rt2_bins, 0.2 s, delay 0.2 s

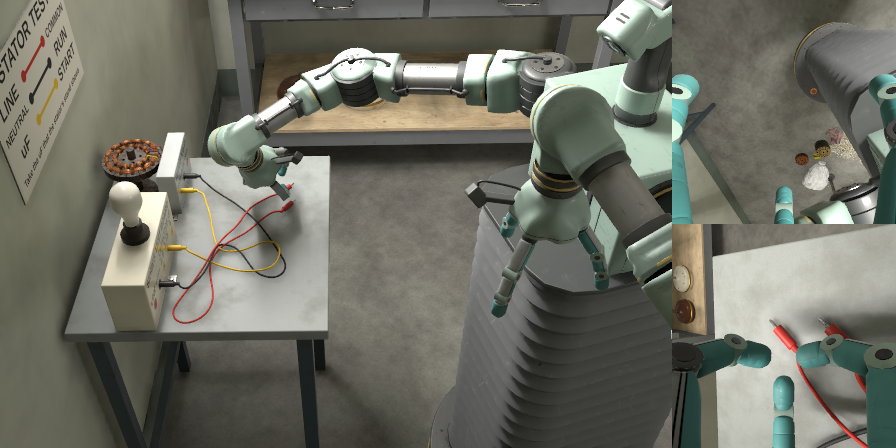R 501 -491 47, -43 -37 -82, 62 54 -57, 24, tips 0 -20 133, 17 10 133, -18 10 133. L 306 229 426, 0 0 -100, 0 -100 0, 142, tips 0 82 147, 71 -41 147, -71 -41 147. Base. Camera 737 810 1160, -20 -70 -69, -96 29 -2

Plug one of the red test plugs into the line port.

0 127 125 122 127 127 106 212 128 128 128 128 128 128 128 128 128 128 128 128 128 128 128 0 128 128 128 128 128 128 128 128 128 128 128 128
